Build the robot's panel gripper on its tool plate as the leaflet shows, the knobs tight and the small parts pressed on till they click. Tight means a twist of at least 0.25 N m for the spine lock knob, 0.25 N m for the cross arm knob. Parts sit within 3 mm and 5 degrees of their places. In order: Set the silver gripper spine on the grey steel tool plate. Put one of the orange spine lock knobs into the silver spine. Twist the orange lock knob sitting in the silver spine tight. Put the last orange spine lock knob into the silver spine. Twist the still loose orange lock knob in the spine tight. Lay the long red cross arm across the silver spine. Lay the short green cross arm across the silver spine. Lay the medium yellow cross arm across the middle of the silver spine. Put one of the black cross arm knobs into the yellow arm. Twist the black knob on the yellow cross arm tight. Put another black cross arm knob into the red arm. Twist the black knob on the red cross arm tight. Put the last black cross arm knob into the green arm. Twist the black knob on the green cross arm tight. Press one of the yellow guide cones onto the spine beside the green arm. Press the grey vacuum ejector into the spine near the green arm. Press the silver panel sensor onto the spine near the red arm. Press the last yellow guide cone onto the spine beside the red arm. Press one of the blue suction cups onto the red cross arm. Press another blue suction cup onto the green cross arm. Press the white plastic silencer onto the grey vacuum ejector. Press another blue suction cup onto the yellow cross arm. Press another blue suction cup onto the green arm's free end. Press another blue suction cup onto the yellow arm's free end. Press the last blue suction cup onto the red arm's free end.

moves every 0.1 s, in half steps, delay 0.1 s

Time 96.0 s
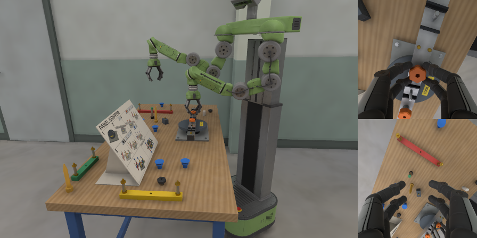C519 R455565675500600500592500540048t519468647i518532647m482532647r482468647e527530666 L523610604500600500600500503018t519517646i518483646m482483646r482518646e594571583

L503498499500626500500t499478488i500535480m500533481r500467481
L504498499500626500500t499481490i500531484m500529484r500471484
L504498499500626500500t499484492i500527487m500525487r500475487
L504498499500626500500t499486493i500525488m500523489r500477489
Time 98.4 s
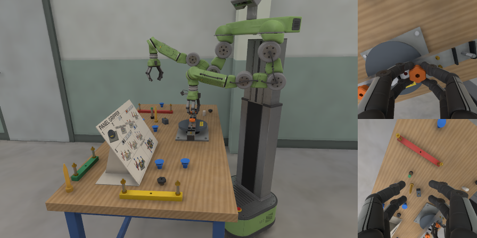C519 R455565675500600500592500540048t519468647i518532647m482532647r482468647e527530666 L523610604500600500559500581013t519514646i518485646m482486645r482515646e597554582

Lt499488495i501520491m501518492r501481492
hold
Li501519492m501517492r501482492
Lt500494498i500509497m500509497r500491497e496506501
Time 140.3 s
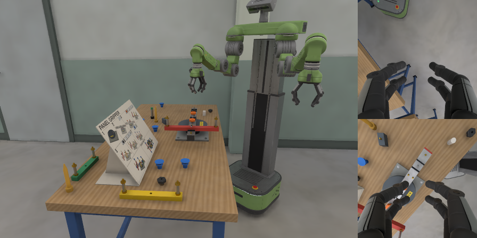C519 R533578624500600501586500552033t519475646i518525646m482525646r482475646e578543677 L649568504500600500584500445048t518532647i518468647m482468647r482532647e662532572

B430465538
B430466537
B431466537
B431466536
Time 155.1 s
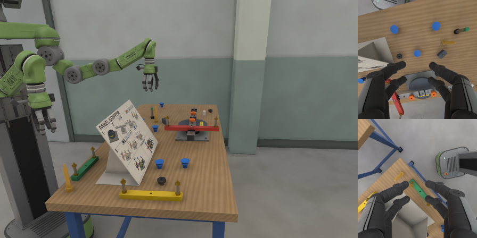C519 R368578458499600500429500571033t519475646i518525646m482525646r482475646e303543490 L457567599500600500534500594048t518532647i518468647m482468647r482532647e385532598

hold
hold
R503504499500494500500
R513514492501486498500
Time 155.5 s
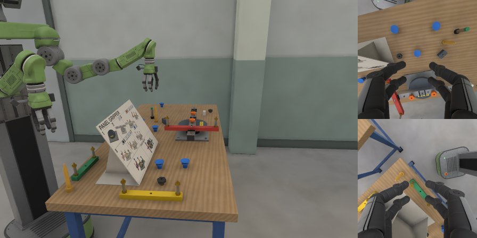C519 R368578458499600500428500570033t519475646i518525646m482525646r482475646e304543490 L457567600500600500534500594048t518532647i518468647m482468647r482532647e385532597

R527530481501474498500e527510487
R539542475500462500500e533504483
R554554469498452499500e545504476 Le503498499
R563562465499446497500
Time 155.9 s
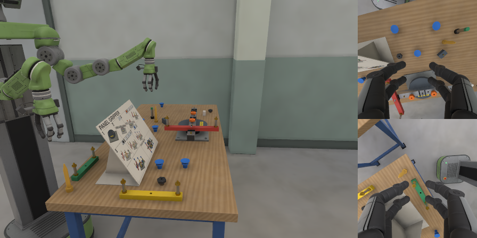C519 R377586454499600500413499550033t519475646i518525646m482525646r482475646e310544487 L457567599500600500534500594048t518532647i518468647m482468647r482532647e385532597

R560562469499450496500
R548554475499458496500
R528542486499474496500
R511528491499486497500
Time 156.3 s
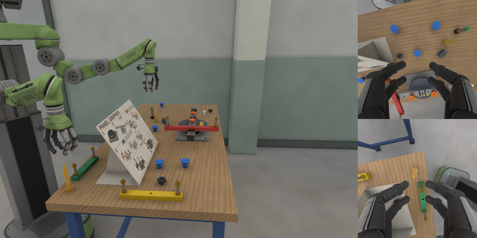C519 R387597449499600501403499524033t519475646i518525646m482525646r482475646e318545483 L457568599500600500534500594048t518532647i518468647m482468647r482532647e385532597

R501514496
hold
R496500501499500497500
hold
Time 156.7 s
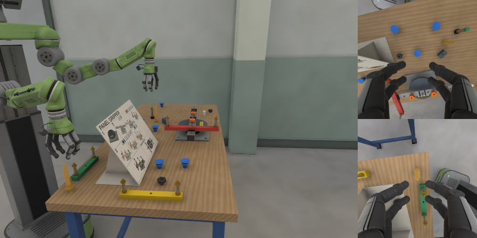C519 R388600448499600500402499521033t519475646i518525646m482525646r482475646e319546482 L457567599500600500534500594048t518532647i518468647m482468647r482532647e384532597

hold
R496510501
R496528501
R496554501
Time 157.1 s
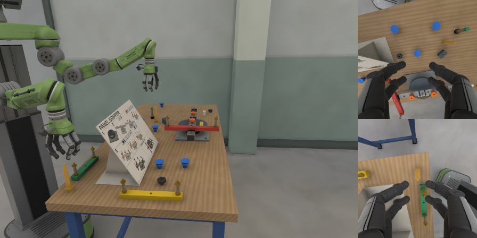C519 R388603448500600500402500521033t519475646i518525646m482525646r482475646e319548483 L457567599500600500534500594048t518532647i518468647m482468647r482532647e385532597

R496574501
R496580501
R496570499
R496548499
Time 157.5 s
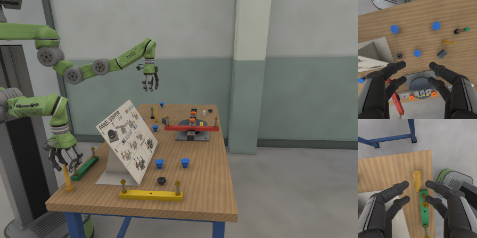C519 R388618448499600500402499521033t519475646i518525646m482525646r482475646e318555483 L457567599500600500534500594048t518532647i518468647m482468647r482532647e385532597

R496530501
R496512501
R496504501
hold
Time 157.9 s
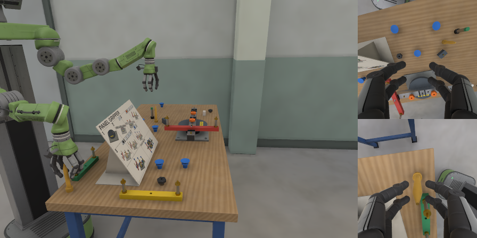C519 R388622448500600500402500521033t519475646i518525646m482525646r482475646e318557483 L457567599500600500534500594048t518532647i518468647m482468647r482532647e385532597

hold
Rt500502500i500498500m500499500r500502500
R496502501i500496499m500496499r500505499
Rt500512497i500483495m500483495r500517495
Rt500503501i500497501m500497501r500503501
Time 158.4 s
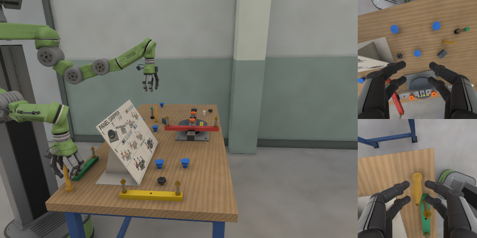C519 R388623448500600500402500521025t519479646i518520645m482520645r482480645e318557483 L457567599500600500534500594048t518532647i518468647m482468647r482532647e385532597

Rt500507501i500495502m500495502r500505502
Rt500501502i500501503m500501503
Rt500504501i500497501m500497501r500504501
Rt500505499i500494498m500494498r500507498
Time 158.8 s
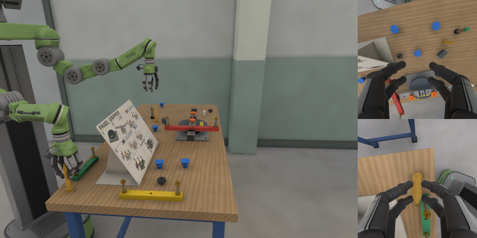C519 R388623448500600500402500521016t519484647i518516647m482516647r482484647e318557483 L457567599500600500534500594048t518532647i518468647m482468647r482532647e385532597

Rt500514494i500480492m500480492r500520491
Ri500482492m500483493r500517492
Rt500511495i500484493m500489495r500511495
Rt500509497i500486495m500494498r500506498
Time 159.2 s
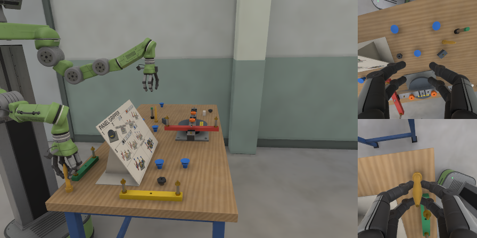C519 R388623448500600500402500521010t519487646i518514646m482506643r482495643e318557483 L457567599500600500534500594048t518532647i518468647m482468647r482532647e385532597

Rt500508497i500487495m500496498r500505498
Ri500488496m500496499r500504499
Rt500508497i500490496m500497499r500503499
Rt500507498i500491497m500498500r500502500
R496490501t500506498i500492497m500499500r500501500 L489500495
R496476501503500499500t500505498i500493498m500501500r500500499 L478506489500504500500
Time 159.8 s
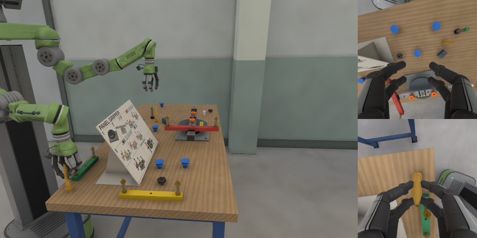C519 R388623448500600500402500521011t519487647i518514646m482507644r482494644e318557483 L457567599500600500534500594048t518532647i518468647m482468647r482532647e385532597

R494450498503502499500t500504498i500494498m500501500r500499500 L459516477499508497500
R490420493500504500500t500503499i500496499m500502501r500498501e504482495 L437528461498514499500e441522480
R476396484500508500500m500502501r500497501e506488495 L417540445500518500500e420522473
R456384472500516500500t500504498i500494498m500501500r500499500e501492490 L401546434500522500500e409528469
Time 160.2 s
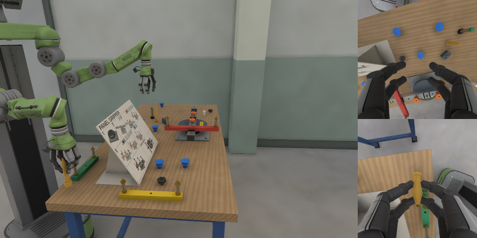C519 R387614448500600501402500522012t519486647i518514647m482508645r482493644e317555483 L450571595501600500539500592048t518532647i518468647m482468647r482532647e377536595

R437386459500526500500i500495498 L395552427499524502500
R426390454500534500500t500504499 L396552423501524503500
R416400453501536503500t500505498i500493497m500499499r500502499 L402550419501522503500
R409404455501538503500t500507498i500489496m500495499r500505499 L405550414499522504500e430554476
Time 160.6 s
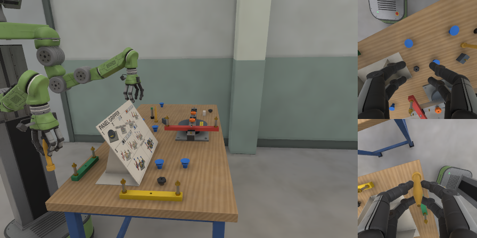C519 R376591441502600500407502538012t519486647i518514647m482509645r482492645e312552479 L431581581502600500553499585048t518532647i518468647m482468647r482532647e357544590

R408412459501540503500e474458490 L409548409499522504500e438554476
R414422467501538503500i500490496m500497499r500503499 L413546404499524504500
R429438473503530503500t500506498i500492497m500499499r500501499 L420542395499528502500
R449456482501520503500t500504498i500494498m500501500r500499500 L430536388499532502500
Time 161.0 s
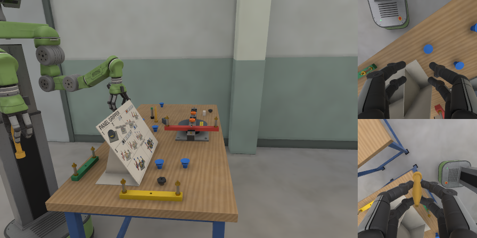C519 R359573432502600500421502561011t519486647i518514647m482507645r482494644e302539477 L412591562501600500565499576048t518532647i518468647m482468647r482532647e343555585

R472476489501512503500i500495499m500502501r500498501 L442528383499540502500
R487490496t500503499i500496499m500503501r500497501e496478499 L454522379499550502500
Ri500495498m500501501r500498501e500484500 L464522375497554501500
R499500502499500502500r500499500 L468524375497556501500e514502443
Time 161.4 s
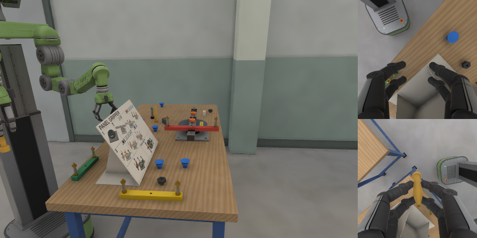C519 R352567430501600501427501569012t519486647i518514647m482509645r482492645e298532477 L400597538501600501584499554048t518532647i518468647m482468647r482532647e339559578

R499498504i500494498 L470528375497554501500e515498440
Ri500495498 L472530376498550499500
Rm500501500 L471540378496546499500
Ri500496499r500499501 L473544378496544499500
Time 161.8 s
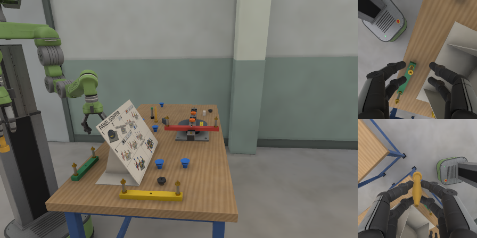C519 R352567430500600500427500569012t519486647i518514647m482509646r482491645e297531478 L394603513500600501598500520048t518532647i518468647m482468647r482532647e342559565

L474552389496540499500
L478556403496534499500
L484552432496524499500
Rt500503499m500501500 L491540462496514499500
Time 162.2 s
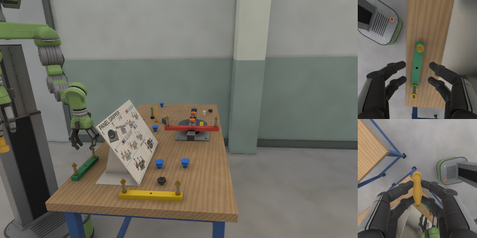C519 R352567429500600500427500569013t519486647i518514647m482510646r482490646e297531478 L389614489500600501600500491048t518532647i518468647m482468647r482532647e344561551

Rt500502499i500496498r500499500 L498524487496506499500
L500510500
hold
Rt500504498i500495498m500499499r500501499
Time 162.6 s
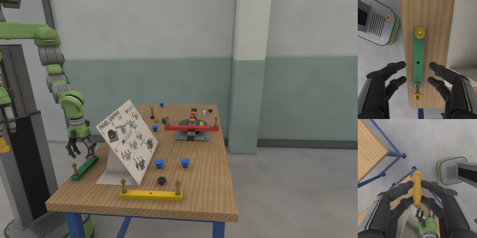C519 R352567430500600500427500569013t519486647i518514647m482511646r482490646e297531478 L388620484500600500599500485048t518532647i518468647m482468647r482532647e344562548

Rt500506498i500493498m500496499r500504499 L499498502
Rt500507498i500491497m500495498r500505498
Rt500508497i500489496m500494498r500507497
R501496504t500506497i500490496m500497498r500504498 L503500505
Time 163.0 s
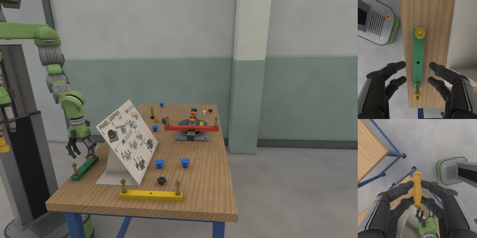C519 R352567429500600501427500569012t519486647i518514647m482508645r482492645e297531478 L388620484500600500599500485048t518532647i518468647m482468647r482532647e344562548

Rt500505498i500492497m500499500r500501500
Rt500504499i500493498m500501501r500499501
Rt500505498i500492497m500499500r500501500
Rt500505498r500501499
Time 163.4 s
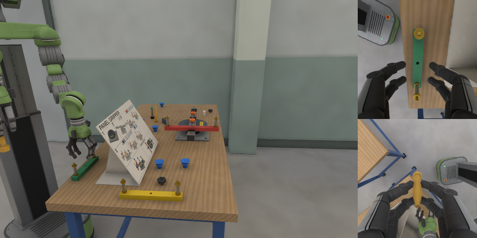C519 R352567430500600501427500569012t519486647i518514647m482508644r482493645e298531478 L388620484500600500599500485048t518532647i518468647m482468647r482532647e344562548

Rt500504498i500494498m500501500r500499500 L499500504
Rt500503499i500495499m500502501r500498501 L499512504
Ri500495498 L501528504
Rt500505499i500493498m500499500r500501500 L501550503
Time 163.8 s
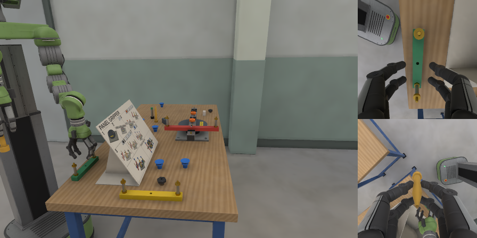C519 R352567430500600501427500569012t519486647i518514647m482509645r482492645e298531478 L388622484500600500599500485048t518532647i518468647m482468647r482532647e344563548

R499498504m500499499r500501499 L501564503
Rt500504499i500494498 L499558504
Ri500495498m500502500r500498500 L499538504
Rt500503498i500496498m500503501r500497501 L499518504
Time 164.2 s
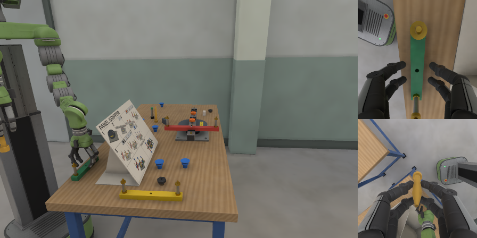C519 R352567430500600500427500569012t519486647i518514647m482508644r482493645e298531478 L389633484500600500599500485048t518532647i518468647m482468647r482532647e345566548

Rt500502499
Ri500497499m500502501r500498501
Rt500505499i500493498m500498500r500502500
Rt500507497i500491496m500495498r500505498 Lt500498500i500503500m500502500r500498500
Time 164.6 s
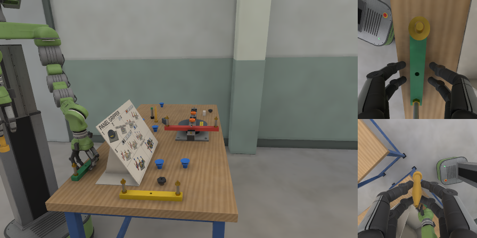C519 R352567430500600501427500569013t519486647i518514647m482511645r482490645e298531478 L389635484500600500599500485048t518532647i518468647m482468647r482532647e344567548

Lt500492500i500508500m500508500r500492500
Rt500505498i500492497m500498499r500502499 Lt500488500i500513500m500512500r500488500
Ri500493498m500501500r500499500 Lt500488500i500513500m500512500r500488500
Ri500492498m500499500r500501500 Lt500495500i500505500m500505500r500495500
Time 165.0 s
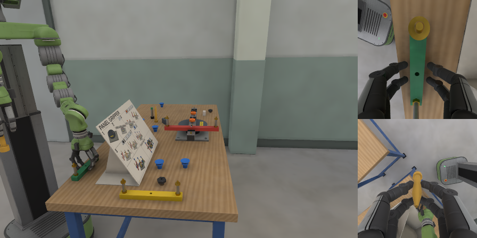C519 R352567430500600501427500569012t519486647i518514646m482508644r482493644e298531478 L389635484500600500599500485030t518523647i518476647m482476647r482524647e344567548

Lt500493498i500511496m500511497r500490497
Rm500499500r500501500 Lt500483492i500526488m500525489r500476489
R499498504i500493497 Lt500473486i500538479m500537479r500464480
Rt500504499i500494498m500501501r500499501 L499498502i500538479m500537479r500464480
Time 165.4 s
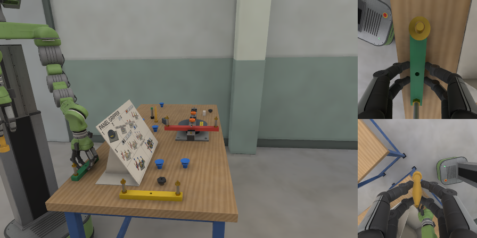C519 R352567430500600501427500569012t519486647i518514647m482508645r482493645e298531478 L389635484500600500599500485025t518520647i518479647m482479647r482520646e344567548

Ri500495498m500502501r500498501 Lm500536480r500465481
Rt500503499i500496499m500502501r500498501
Rm500502501r500498501
Ri500497499m500502501r500498501
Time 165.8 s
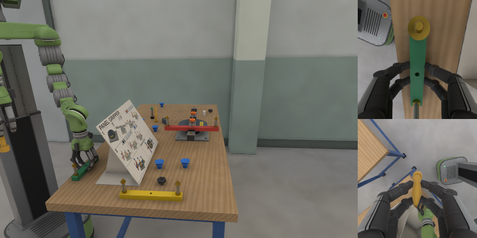C519 R352567430500600501427500569012t519486647i518514647m482509645r482492645e298531478 L389635484500600500599500485023t518519646i518480646m482480646r482519645e345567548

hold
Rm500502500r500498500
Rt500502499i500497499
L499494504
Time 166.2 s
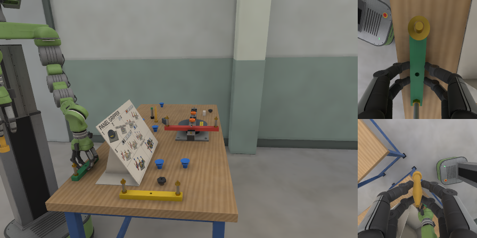C519 R352567430500600501427500569013t519486647i518515647m482511646r482489646e298531478 L389635484500600500599500485023t518519646i518480646m482480646r482519645e344567548

hold
Rt500504499i500495498m500498500r500502500
Rt500505498i500493497m500497499r500503499
Rm500496499r500504499
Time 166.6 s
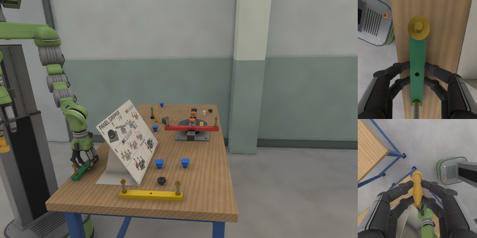C519 R352567430500600501427500569012t519486647i518514647m482511646r482490646e298531478 L389635484500600500599500485023t518519646i518480646m482480646r482519645e344567548

Rt500508497i500489496m500493497r500507497
Rt500512495i500483493m500488495r500512495
Rt500515494i500479491m500486493r500514493
hold
Rt500514494i500480491r500511494
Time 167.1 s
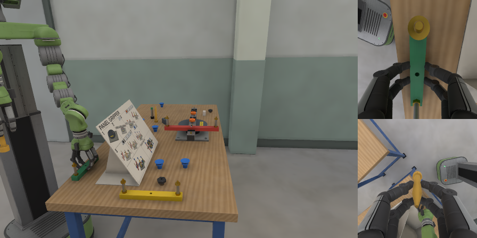C519 R352567430500600501427500569010t519487647i518513647m482506644r482495644e298531478 L389635484500600500599500485023t518519646i518480646m482480646r482519645e344567548

Rt500513495i500481492m500490495r500510495
Rt500512495
Ri500482493m500491496r500509496
Ri500483493
Rt500511495m500492496r500508496
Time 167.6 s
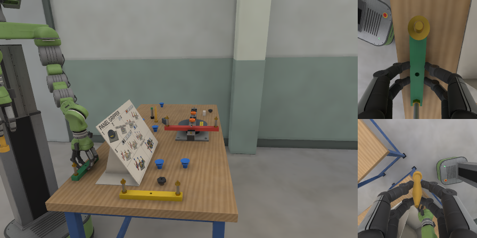C519 R352567430500600501427500569010t519487647i518513647m482506644r482495644e298531478 L389635484500600500599500485023t518519646i518480646m482480646r482519645e344567548

Ri500484493
Rm500493497r500507497
Rt500511496
hold
Rm500492496r500508496
hold
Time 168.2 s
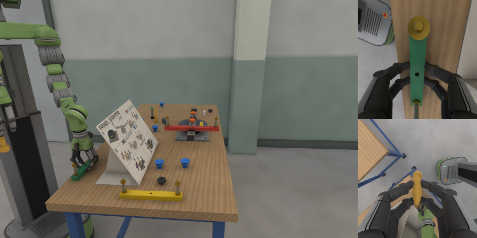C519 R352567430500600501427500569011t519487647i518513647m482506644r482495644e298531478 L389635484500600500599500485023t518519646i518480646m482480646r482519645e344567548

Rt500510496i500485494m500494497r500506497 L499494502
R496496505498494499500i500486494 L499484502
R497494503497488501500m500494498 L499470502499500502500
R495494503499486502500r500505498 L499452502499492502500
R496494501500486500500t500509496 L500438500500480500500
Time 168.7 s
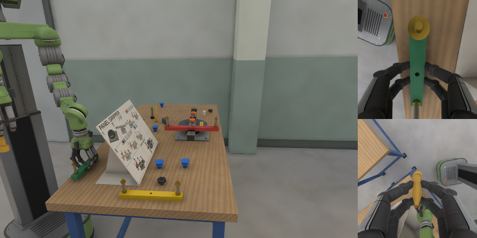C519 R352567430500600500425500566011t519487647i518513647m482507644r482495644e297531478 L389633484500600500599500485023t518519646i518480646m482480646r482519645e345567548

R496496501500490500500 L500432494500454500500
Re505510497 L502434488500430500500
Ri500487495m500495498 L503436484500414500500
Rm500494497r500506497 L501442484502410501500
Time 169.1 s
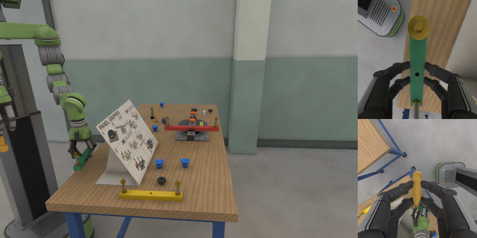C519 R352566429500600500420500560011t519487647i518513647m482506644r482494644e297530478 L389619482500600499597500522023t518519646i518480646m482480646r482519645e346562546

Rt500510496i500486494 L496446486501408503500
L489446488499410502500
L476446490500410500500
L463448492500408500500
